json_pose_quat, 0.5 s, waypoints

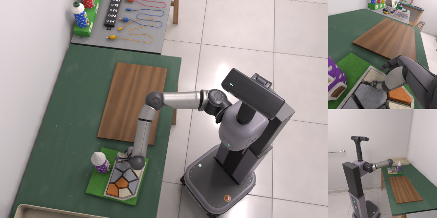R 534 -284 959, 46 -28 -84, -75 -63 -20, 22, tips 13 15 105, 13 64 106, 6 37 62, -8 34 55. Base. Camera 700 300 2614, -26 -37 -89, -80 60 -1
{"arm": {"position": [0.534, -0.284, 0.959], "rotation": [0.022, 0.858, -0.429, 0.280], "gripper": 0.022, "thumb": [0.013, 0.015, 0.105], "index": [0.013, 0.064, 0.106], "middle": [0.006, 0.037, 0.062], "ring": [-0.008, 0.034, 0.055]}, "base": [0.000, 0.000, 0.000]}

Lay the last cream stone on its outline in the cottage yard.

{"arm": {"position": [0.514, -0.251, 1.017], "rotation": [-0.003, 0.897, -0.341, 0.282], "gripper": 0.039, "thumb": [0.013, 0.004, 0.105], "index": [0.013, 0.075, 0.106], "middle": [0.006, 0.037, 0.061]}, "base": [0.000, 0.000, 0.001]}
